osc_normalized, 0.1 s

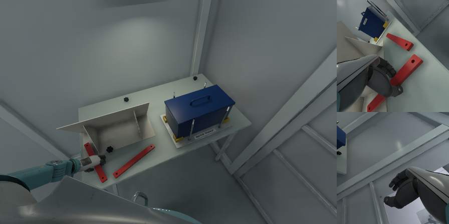R 433 -444 1103, 43 -31 -84, 89 -1 46, 30, tips 15 24 124, 21 69 125, 4 69 125. L 246 465 740, 11 18 -98, -84 54 0, 40, tips 15 -19 125, 21 -74 125, 5 -74 126. Base. Head 18 50. Camera 101 24 1512, 61 20 -77, 31 -95 0

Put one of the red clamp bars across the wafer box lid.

[0.000, 0.000, 0.000, 0.000, 0.000, 0.000, 0.38, 0.000, 0.000, 0.000, 0.000, 0.000, 0.000, 0.000, 0.000, 0.000, 0.015, 0.024, 0.000, -0.009, 0.004, 0.000, 0.17, 0.000, 0.000, 0.000, 0.000, 0.000, 0.000, 0.000, 0.000, 0.000, 0.000, 0.000, 0.000, 0.000, 0.000]
